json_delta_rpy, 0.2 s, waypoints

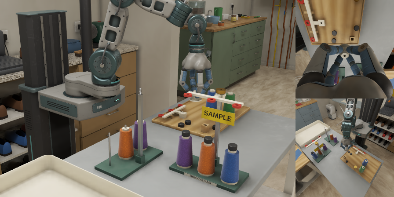R 533 151 977, 4 1 -100, 70 -72 2, 20, tips 0 -20 157, 20 0 157, 0 19 158, -20 0 157. Base. Camera 1130 -1015 1398, -55 77 -33, 81 58 1

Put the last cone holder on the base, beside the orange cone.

{"arm": {"position": {"x": -7.8, "y": -33.8, "z": 41.0}, "rotation": {"roll": 0.5, "pitch": -4.6, "yaw": 0.5}, "grip": 0.03, "thumb": {"thumb_x": 0.0, "thumb_y": 14.0, "thumb_z": -7.0}, "index": {"index_x": -21.2, "index_y": 0.0, "index_z": -11.5}, "middle": {"middle_x": 0.0, "middle_y": -23.8, "middle_z": -13.0}, "ring": {"ring_x": 21.6, "ring_y": 0.0, "ring_z": -11.8}}}
